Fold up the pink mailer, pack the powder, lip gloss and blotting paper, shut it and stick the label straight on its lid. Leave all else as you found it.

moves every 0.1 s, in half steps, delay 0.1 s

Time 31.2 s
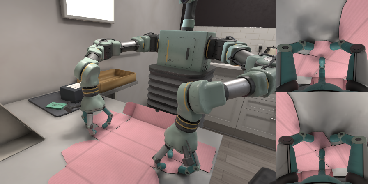C521 R463596390513599492505507600046t500469633i527515633m474515633e456523465 L531596347487599509412492454046t500531633i527484633m473485633e602525369

R514500495498498497500 L491500515
R513498497494500492500 L487498513502500503500
R509494498486500478500 L487496510509500515500
R506490501479500466500 L493492508516500528500i497501500
R502486503479500463500i496497500 L496488505521500534500i495503500
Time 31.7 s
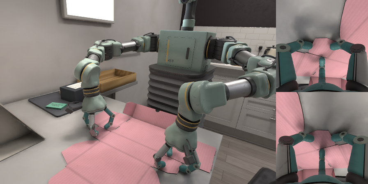C521 R466595388519597488504511599049t500469633i530518633m474515633e457524464 L530596349483598510413490452049t500531633i531482633m473485633e604526369

R502484503480500467500i495497500 L498486504521500534500i493503500
R502484503482500471500i494496499 L498484504520502533500i492504499
R504482502484500472500i492495499 L496482505518502529500i491505499
R507478502488500479500i491494498 L496480508513502523500i490505498
R510474500i490494497 L493476508511500517500i489506497
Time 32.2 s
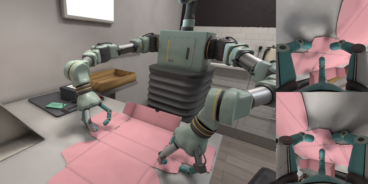C521 R465592388539589476508523597050t500469633i532519634m474515633e452529472 L530593348463590523416478450050t500531633i532481634m473485633e613531369

R514470499495498494500i489493496 L491472512i487507496
R518466497i488492496 L487468513i486508496
R521466494499498498500i487492495 L484464515i485508495
R522466493i486492496 L481464517i485509495
R525470490502500503500i487492496 L476468518499502498500i485509495
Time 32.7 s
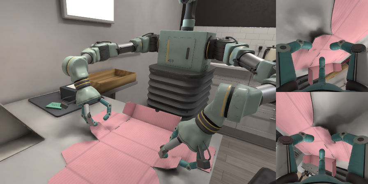C521 R466586388541587474509524597048t500469633i529517632m474515633e450527473 L530587349458587525418476448049t500531633i530483633m473485633e616530369

R529474488505500506500i490494498 L473472521496502495500i487507497
R532478486507500509500i495497501 L472478522494502489500
R535482483507500512500i499500503 L467480523493500488500i499500503
R543484480503500508500i503502505 L461482528i503497505
R550488476500500500500i506503505 L456484531499500498500i506496506
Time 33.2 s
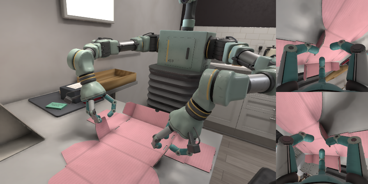C521 R471581385536591478507521597038t500469633i517510627m474515633e453522469 L525581352463590522416478450037t500531633i515491627m473485633e611525368

R555498473498500494500i508504506 L447494536502502503500i508495506
R560508469495500491500i510506507 L442506540505502506500i510493507
R560522469495500491500i512507508 L439518539506500508500i512492507
R558526468493500491500i509506505 L441526538507500509500i511493505
R554530471493500491500i506504502 L445530537506500511500i507496502
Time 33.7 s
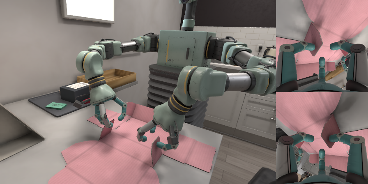C521 R482582378539589476508522597046t500469633i527515635m474515633e458523463 L513582359461589525417477450046t500531633i526484634m473485633e604526369

R547536476493500491500i503502500 L453536534506500511500
R536536485i501501499 L465536527i502499500
R525528490 L476532518i500500499
R512516496i499499498 L487518510i499501499
R501502502i498499498 L500504503i498501499
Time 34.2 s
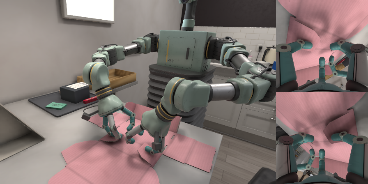C521 R491589373544586473509525596049t500469633i530518635m474515633e463530460 L505589364457586527418475449049t500531633i531482634m473485633e598533371

R476470518502500503500i498499499 L524470489498500497500i498501499
R448440535505500509500i498499499 L550440474494500492500i497502499
R425424550507500512500i498499500 L575424457491500489500
R411430561508500514500 L593428451490500487500
R406452578509500515500 L610452453491500485500
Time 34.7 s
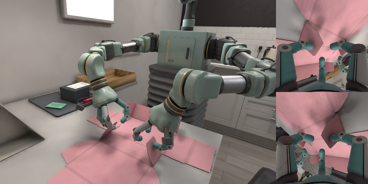C521 R482581378539589476508523597046t500469633i527516633m474515633e459525462 L513581359460588524417477449047t500531633i528484633m473485633e602528369

R405476593511500517500 L623476460491500482500
R412500608512500519500 L633500473490500480500
R422516615512500519500 L636516486488500479500
R444536621513500520500 L630534508487500480500
R464552624513500520500 L625552527488500479500
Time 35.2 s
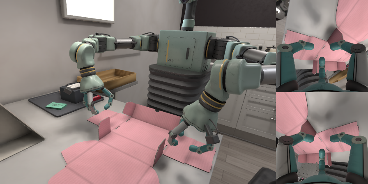C521 R463579399527595483505517598046t500469633i527516633m474515633e446517478 L540579351472595517414484451046t500531633i527484633m473485633e620520368

R480564624513500520500 L619564542488500479500
R485566618512500519500 L610566544490500480500
R492546585 L576546533
R497524545 L539524518497502492500
hold
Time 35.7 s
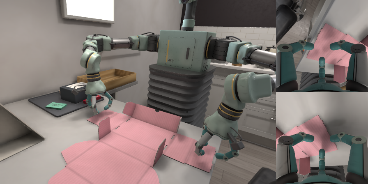C521 R459591422515598490504510599046t500469633i527516633m474515633e438518495 L563591358484598510413491452046t500531633i527484633m473485633e638522372

hold
L500496503500500500500
hold
hold
hold
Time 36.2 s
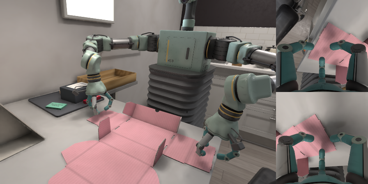C521 R459592422515598491504509600046t500469633i527516633m474515633e438519496 L563592358485598510412492452046t500531633i527484633m473485633e639522373

R503516500501500502500 L498514504499500498500
R506532498502498503500 L496528505498498497500
R509532495 L492530509
R512518493 L489516509
R515504493 L487502510
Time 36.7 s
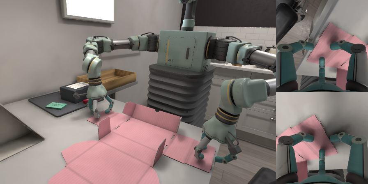C521 R460596422514599492503508600046t500469633i527516633m474515633e439521494 L563596359487599509413492452046t500531633i527484633m473485633e638524372

R515500496 L487496510
R513498497494500489500 L489494509506500511500
R509494498488500479500 L492492506512500521500i499501499
R506490501481500469500i498498500 L498488504520500533500i497502499
R504488502477500464500i496498500 L500486503522502538500i495503499
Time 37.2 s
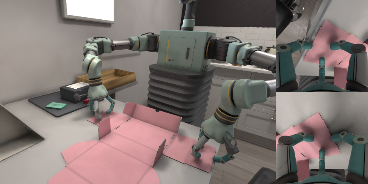C521 R462595420520597488503511599049t500469633i530518633m474515633e439522494 L561595360480597512414488451049t500531633i531482633m473485633e638525373

R502486503479500466500i495497500 L500484503522502538500i493504499
R501484502480500467500i493496500 L500482503520500535500i492504498
R503482500482500471500i492496499 L500480503518500529500i491505498
R503480500484500472500i491495498 L497476502515500526500i490506497
R506474501486500475500i489494497 L494472505512502521500i489507497
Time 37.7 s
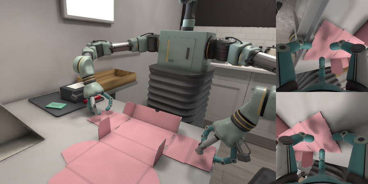C521 R461592420540588475508523597050t500469633i533519634m474515633e437528504 L561592360458587526418476449050t500531633i532481634m473485633e647528376

R509470498488500481500i488493497 L492468509509502515500i488507496
R515466496i487492496 L487468513i487508496
R518466494i486491495 L484468515i486508496
R523466490i485491495 L479470516501500502500i486508496
R526470488499498498500i485492496 L476472518500500500500
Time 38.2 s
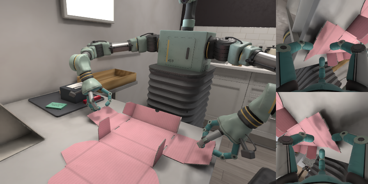C521 R462586420547583470511528595048t500469633i530517632m474515633e436529508 L560585360452583529420472448047t500531633i528484631m473485633e650527377

R530474487501498502500i488493497 L472474522498502497500
R532476486505498506500i492495500 L472478522495502491500i496502502
R537478482511498514500i498498503 L467478523491502482500i500500504
R540474479513500520500i502501505 L464478525487500477500i503498506
R547476476514500525500i505503505 L455478530484500477500i505497506
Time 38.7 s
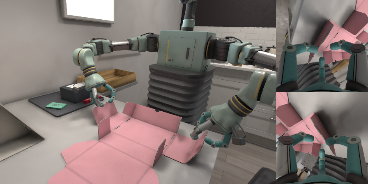C521 R467581417543587474508525596038t500469633i516509628m474515633e436525504 L555580363458587526417476449039t500531633i518490628m473485633e646525375

R550478474513500523500i507504505 L452478532487500480500i507496506
R544474479i507504505 L462476527i508495505
R524474489i507505504 L485478514i508495504
R481494515501500502500i506504503 L526496488i506496502
R444520538i504502500 L560522469
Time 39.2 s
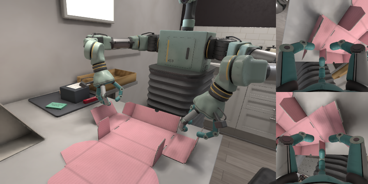C521 R474576413532593480506519598045t500469633i525515634m474515633e439517493 L549576367468593520415481450046t500531633i527485635m473485633e636521372

R427554549i501500499 L572552459i500500498
R436570545500500500500i500500498 L564568465
R458558527 L540556479
L520530490
L506508498499500498500
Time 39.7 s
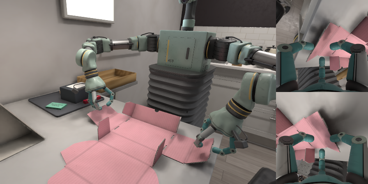C521 R462587420532593481506519598046t500469633i527516633m474515633e437522501 L560587360468592520415481451046t500531633i527484633m473485633e644524375

hold
hold
hold
hold
R504518499 L481510512
R511534494 L462522522
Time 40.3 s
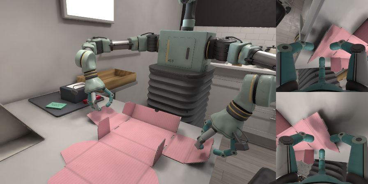C521 R462587421532593481506519598046t500469633i527516632m474515633e436522502 L561587360468593520415482451046t500531633i527484633m473485633e645525375

R531534481 L443520534
R548514471 L438506538
R562484465 L444476536
R561460468i499499500 L453452531i499501500
R552440472 L460434526
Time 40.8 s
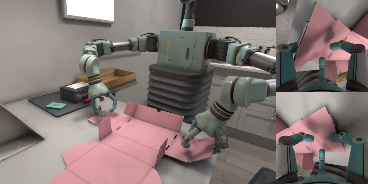C521 R468592416532593481506518598046t500469633i527516632m474515633e438525496 L550590366468593520415482451047t500531633i528484633m473485633e637527373

R546430477 L461432528e465470487
R543428477 L456436529i499501499
R549434475 L450444534
R557444469m499500500 L443452537
R564454465 L439460539
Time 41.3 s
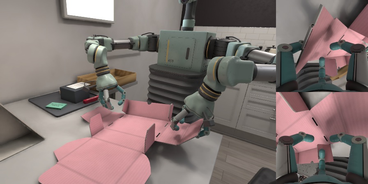C521 R478578410532593480506519598045t500469633i526515632m474515633e440519489 L541577371468593520415482450046t500531633i527485633m473485633e630522370

R567464463 L438472540
R569474462 L438480540
R558484468 L448488535
R546492475 L463492524
R526496488 Li499500500
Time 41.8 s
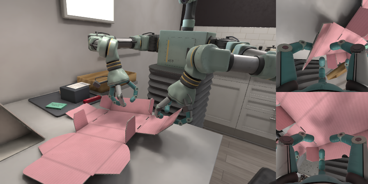C521 R492572402532593481506518598046t500469633i526515632m473515633e446515478 L529571379468593520415482451046t500531633i527485632m473485633e618520368

R512496496
hold
R496496505 L506498501
R469496522 L532496486
R438494540 L563492467
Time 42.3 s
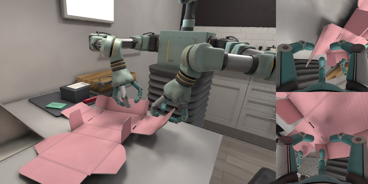C521 R495571400532593481506519598046t500469633i526515632m473515633e448515476 L526571380468593520415482450046t500531633i526484632m473485633e616520368

R413492554 L586490451
R407490559 L595488447i501500500
R405484561 L595484447
R412474556500502500500 L588474450500498500500t500501501i502499501m499499501
R436456532503512500500 L551456471500492497500
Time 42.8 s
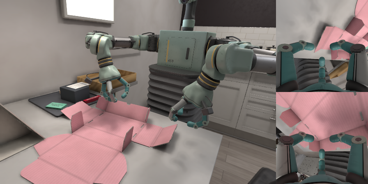C521 R479570409532593480506519598046t500469633i526515632m473515633e441514489 L542570371468593520415481450046t500531633i527485632m473485633e631518370

R464444503504526499500t500499501m501500500 L509440498499484493500t500502502i503498503m497498503
R483450475507546499500t500501500i497498499m504498499 L470444523499474488500t500503502
R489464460510560497500t500502500i499500500m501500500 L448460535499466486500t500503503i504498504m496498504
R492478453510570497500t500502499i497498499m503498499 L441474541501460484500t500503503i503498504m497498504
R492482451510572497500i500500501m500500501 L439478542501458484500t500502503m497499503
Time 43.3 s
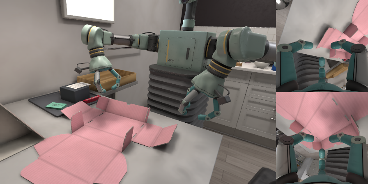C521 R470561410528593477528515595043t500469633i525514632m475514632e439509493 L545560369470594515422485440054t500534636i530482636m470482636e632513370

R493486452510574497500t500501500 L441480541498458484500t500505505i503498504m497498504
R495488454510574497500m499500500 L441486541498460484500t500503503i502499503m498499503
R497494454510574497500 L443496541501460484500t500504505i503498505m497498505
R499498456510574497500t500501500m501500500 L445506540501460484500t500501502i501499503m498499503
R501506456512574499500 L450520536501458484500t500505504i504498504m496498504
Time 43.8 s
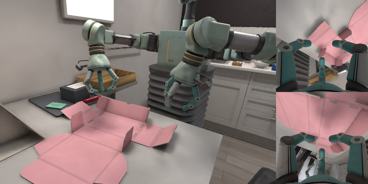C521 R468559399517595473573507568042t500471633i525514633m475514633e443507484 L532558377478597507442493419065t500540642i535479642m465480642e615509368

R504514459512574499500i499500500 L451530535498458484500t500503503i502499503m498499503
R509522463510574497500t500501500 L454538535499458486500t500506503i504498502m496498502
R513528465510574497500m501499500 L454542535499460486500
R514532466510574497500t500503499i497498498m504498498 L454544535501460484500t500505500i504498500m496498500
R514534466510572497500t500499500i500499500m500499500 L456546534499460483500m497498500
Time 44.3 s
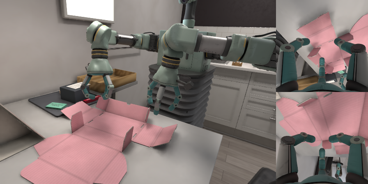C521 R468563390504597475598501521040t500472633i524514633m476514633e449507474 L522564384488599502469498405077t500546647i540477646m460477647e598511369

R514536466510572497500t500502500i497498499m503498499 L459550532501460484500t500504500i504498500m496497500
R516538468510574497500t500499500i500500501m500500501 L464558528499462486500t500503500m497498500
R517538467512574499500t500502499i497499499m503498499 L473586521498474491500
R517536469512570499500t500501501i500500501m499501501 L485608514
R511524479507550499500t500501501 L495588506
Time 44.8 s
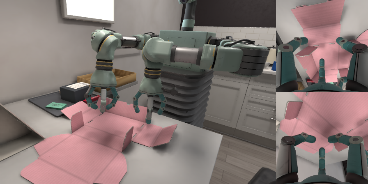C521 R470571382495599484595499467035t500473632i522513632m479512632e459511461 L514577390499600500496500400087t500552647i544475646m456474647e582517372

hold
L500512503
L500498503500500500500
R501496504
hold
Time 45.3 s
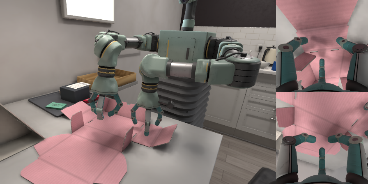C521 R472574380493599489585500447035t500474633i522513633m478513633e464512456 L513588391500600500497500400087t500552647i544475646m455474646e581524373

hold
hold
hold
R501496502
hold
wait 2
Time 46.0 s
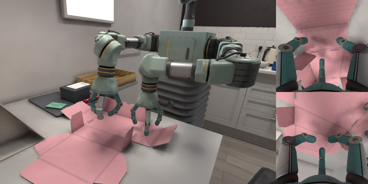C521 R472574379493599488585500448035t500474633i522513633m478513633e464512456 L513588391500600500497500400087t500552647i544475646m455474646e581524373

R453502524503494490500t500497500i502501500m498501500 L507492519500496500500t500499500i499500500m501500500
R402508543505486481500t500496500i504502500m497502500 L511486537500490500500t500495500i494503500m506504500
R360512560509482473500t500496500i504502500m496502500 L515482552500486500500t500497500i497502500m503502500
R360516560508480471500 L514482555500484500500t500496500i495503500m505503500
R397534547506484478500t500498500i502501500 L516484551500486500500t500489499i487508498m513508498
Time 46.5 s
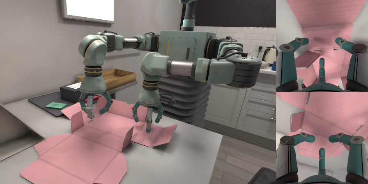C521 R459576385502600491588494453042t500471633i525514633m475515633e459514461 L514587395500600500502500400080t500549647i541476646m459476647e581524373

R444554528503490488500 L522486541500488500500t500495499i496502498m504503498
R486572511 L528492526500492500500t500498500i497502499m502501500
R507572499 L535498509t500496500i495503497m505502499
R528552494500502500500 L544504489500502500500t500498497i501500498m500500498
R541524488500506500500 L549506472500506500500t500497499i498501500m503502499
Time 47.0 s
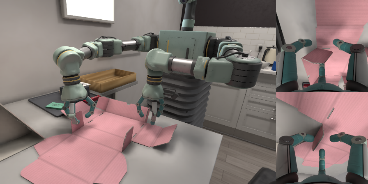C521 R446587390513599495590486459046t500469633i527515633m473515633e459521461 L519585403500600500510500400063t500541646i533481644m466480645e582525373

R553504484500510500500 L553504461500510500500t500501497i502499497m498499497
R556496484500512500500 L553504457500512500500t500501500i500500499m499500500
R557496486500514500500 L550502454500514500500t500494499i493504498m507504498
R557496486498514501500 L550504454500514500500t500489497i488507496m512507496
R557498486498514501500 L549504452500514500500t500485495i483509493m518510493
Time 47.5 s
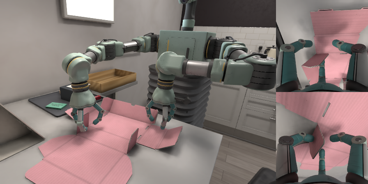C521 R456590386512599494587486453046t500469633i527515633m473515633e461523460 L529586395499600500503500400058t500538644i531482642m468482643e595524370

R557498486500514500500 L550504454500514500500t500491496i489506494m512507494
R556498487500516500500 L550504454500514500500t500493495i491505490m510506490
R553498487500514500500 L550502454500514500500t500507498i510495497m490494495
R543496490500512500500 L541502461500512500500t500507495m488493498
R529490495t500501499 L528494468500510500500
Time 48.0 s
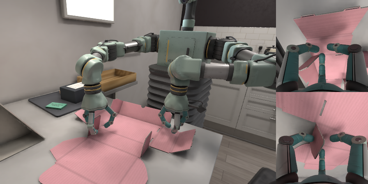C521 R467591383511599492582487444046t500469633i527515633m473515633e463524458 L540588384499600500493500400025t500525637i516491631m484491632e608523368

R506458508499504498500 L502462470498510501500i505497500
R486426524 L480426467498514504500
R467418556495502494500 L477410460500532513500
R462432585493500491500 L487416454502552519500
R459454607492500486500t500499501 L507438447502568526500
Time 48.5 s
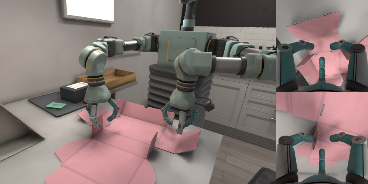C521 R469582384512599491580485441046t500470632i527515633m473515633e460519461 L540579376497600500481500402046t500531633i527485633m473485633e612517368

R461468616491500485500 L520458444502574529500
R462488618489500483500 L538486441503576530500
R463506619489500483500 L548506438503576530500
R465522618488500484500 L555520437503576530500
R467534614491500485500 L556528439502574529500
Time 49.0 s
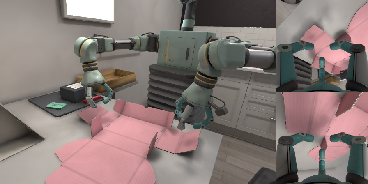C521 R461576408522596484577473443046t500469633i527515633m473515633e441520488 L544572364479597510435494424046t500531633i527485632m473484633e626515369

R475556595493500488500 L549548449501562524500
R481570570495500491500 L539564462499548518500
R491558540 L524556479499528511500
R496530518498500497500 L511530489499514506500
R499508506 L503508498
